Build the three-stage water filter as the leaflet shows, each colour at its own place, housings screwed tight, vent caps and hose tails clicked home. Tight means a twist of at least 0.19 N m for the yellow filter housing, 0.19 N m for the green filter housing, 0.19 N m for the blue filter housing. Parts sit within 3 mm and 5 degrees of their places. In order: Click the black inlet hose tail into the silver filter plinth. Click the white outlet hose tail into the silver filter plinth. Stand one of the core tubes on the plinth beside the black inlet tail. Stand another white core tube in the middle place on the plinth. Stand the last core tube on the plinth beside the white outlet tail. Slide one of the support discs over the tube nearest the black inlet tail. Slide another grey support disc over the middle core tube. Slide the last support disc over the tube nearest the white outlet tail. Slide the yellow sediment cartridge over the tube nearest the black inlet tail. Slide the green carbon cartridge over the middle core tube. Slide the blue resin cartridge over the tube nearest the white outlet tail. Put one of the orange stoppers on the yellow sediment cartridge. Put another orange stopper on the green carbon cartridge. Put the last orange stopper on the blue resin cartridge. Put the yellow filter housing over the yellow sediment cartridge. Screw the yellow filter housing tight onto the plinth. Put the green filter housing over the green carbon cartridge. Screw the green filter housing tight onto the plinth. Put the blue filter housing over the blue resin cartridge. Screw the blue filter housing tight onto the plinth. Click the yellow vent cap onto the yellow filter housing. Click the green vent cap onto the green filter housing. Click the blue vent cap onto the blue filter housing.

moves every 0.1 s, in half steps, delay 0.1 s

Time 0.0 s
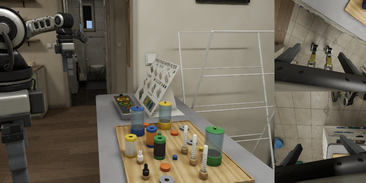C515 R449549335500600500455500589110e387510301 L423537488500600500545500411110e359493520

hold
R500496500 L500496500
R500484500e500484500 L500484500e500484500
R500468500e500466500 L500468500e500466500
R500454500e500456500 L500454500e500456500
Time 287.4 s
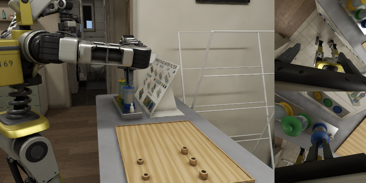C515 R488558529500600500582500443015e500516459 L404512561500600500571500430110e337470584

hold
R500500500
hold
R500508500
R500514502
R500518502
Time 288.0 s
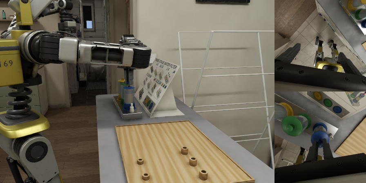C515 R488558529500600500582500443015e500516459 L404512561500600500571500430110e337470584

R500514500
R500508500
hold
hold
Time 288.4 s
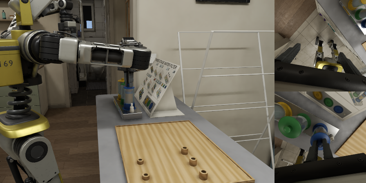C515 R488561529500600500582500443015e500517459 L404512561500600500571500430110e337470584

hold
R500500500500500500513
hold
hold
hold
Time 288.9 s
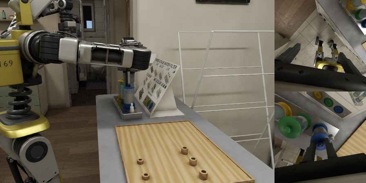C515 R488561529500600500582500443028e500517459 L404512561500600500571500430110e337470584

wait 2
R500480500
R500464500500500500472
R500472502
hold
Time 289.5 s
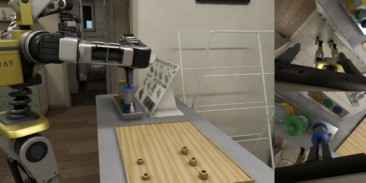C515 R488557529500600500582500443000e500515459 L404512561500600500571500430110e337470584

hold
R500502500
R500506500
R500512500
R500516500
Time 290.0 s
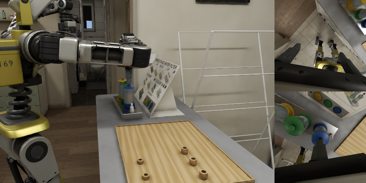C515 R488557529500600500582500443000e500515459 L404512561500600500571500430110e337470584

R500520500
R500526498
R500534498
R500536498
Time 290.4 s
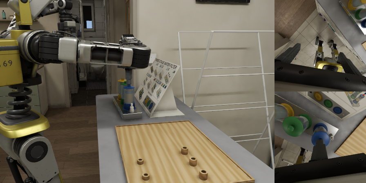C515 R488558530501600501582500443000e500515459 L403512561500600500571500430110e337470584

R502530498
R502516498
R502502498
R500494500
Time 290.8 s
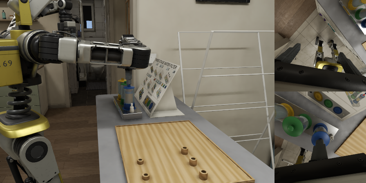C515 R488558529501600501582500443000e500516459 L403512561500600500571500430110e337470584

R500488500
R500490500
hold
hold
